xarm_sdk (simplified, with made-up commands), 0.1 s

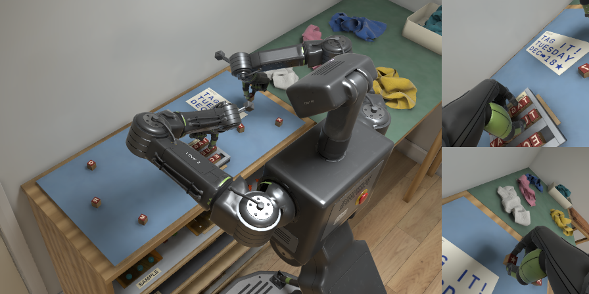R 512 -316 88, 1 -1 -100, 9 -100 1, 7, tips 15 31 124, 16 61 125, 7 44 63, -10 41 57, -22 41 51. L 456 -44 78, 0 1 -100, -100 9 0, 17, tips 15 -24 124, 16 -69 125, 6 -44 70, -10 -41 62, -22 -40 56. Base. Camera -298 727 1203, 46 -51 -73, -70 -71 6
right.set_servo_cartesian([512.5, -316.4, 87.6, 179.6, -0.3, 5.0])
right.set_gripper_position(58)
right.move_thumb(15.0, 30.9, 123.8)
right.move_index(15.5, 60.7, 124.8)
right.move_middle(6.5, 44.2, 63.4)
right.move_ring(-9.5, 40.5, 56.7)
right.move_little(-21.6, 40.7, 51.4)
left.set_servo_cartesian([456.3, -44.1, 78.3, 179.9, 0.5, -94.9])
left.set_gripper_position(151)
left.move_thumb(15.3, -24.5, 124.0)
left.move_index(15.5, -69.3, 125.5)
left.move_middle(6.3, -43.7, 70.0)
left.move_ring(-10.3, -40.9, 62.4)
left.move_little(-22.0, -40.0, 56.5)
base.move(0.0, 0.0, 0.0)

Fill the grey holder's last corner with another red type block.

right.set_servo_cartesian([492.9, -245.7, 88.2, 179.7, -0.3, 20.8])
right.set_gripper_position(0)
right.move_thumb(16.0, 43.6, 119.9)
right.move_index(17.3, 48.8, 120.7)
right.move_middle(6.5, 44.7, 63.0)
right.move_ring(-10.5, 42.5, 56.0)
right.move_little(-21.5, 41.7, 50.7)
left.set_servo_cartesian([490.1, 8.2, 79.1, 179.9, 3.0, -106.7])
left.set_gripper_position(153)
left.move_thumb(15.6, -24.6, 124.1)
left.move_index(15.5, -69.2, 125.4)
left.move_middle(6.3, -43.8, 71.7)
left.move_ring(-10.3, -41.0, 64.4)
left.move_little(-21.9, -40.1, 57.8)
